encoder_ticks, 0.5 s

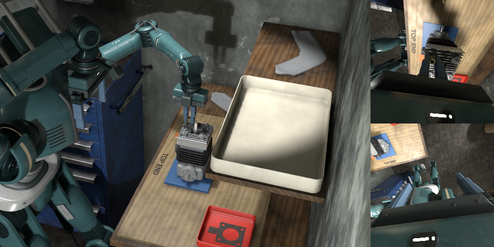R joints 164 32 -117 89 -31 110 -128, 311 -166 527, 0 0 -100, 0 -100 0, 110. L joints 109 59 -101 105 -79 92 -49, 441 285 220, 0 -1 -100, 100 -7 0, 13. Torso joints 420. Base. Camera 799 -1071 1240, -21 77 -60, 96 29 3
3911,2412,718,3055,1698,3304,597,110,3293,2723,896,3246,1152,3099,1493,13,420,0,0,2048

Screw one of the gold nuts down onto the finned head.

3912,2413,718,3057,1698,3303,597,110,3264,2725,932,3249,1138,3114,769,0,421,0,0,2048
